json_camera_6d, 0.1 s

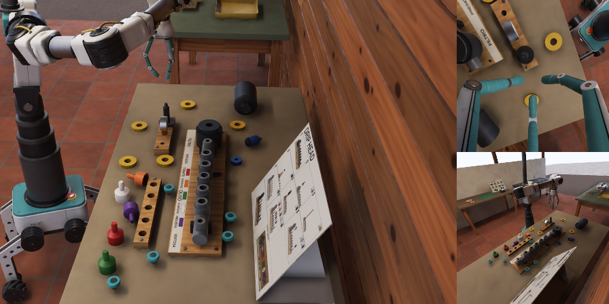R -227 -278 1845, -2 82 57, -54 -49 68, 35, tips 0 -23 200, 20 12 200, -21 12 200. Base. Camera 1024, 2 -83 -56
{"arm": {"position": [-0.227, -0.278, 1.845], "rotation": [-0.838, 0.293, -0.460, -0.545, -0.487, 0.683], "gripper": 0.035, "thumb": [0.000, -0.023, 0.200], "index": [0.020, 0.012, 0.200], "middle": [-0.021, 0.012, 0.200]}, "base": [0.000, 0.000, 0.000]}

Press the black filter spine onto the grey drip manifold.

{"arm": {"position": [-0.225, -0.220, 1.843], "rotation": [-0.838, 0.293, -0.460, -0.545, -0.487, 0.683], "gripper": 0.034, "thumb": [0.000, -0.024, 0.200], "index": [0.020, 0.012, 0.200], "middle": [-0.020, 0.012, 0.200]}, "base": [0.000, 0.000, 0.000]}
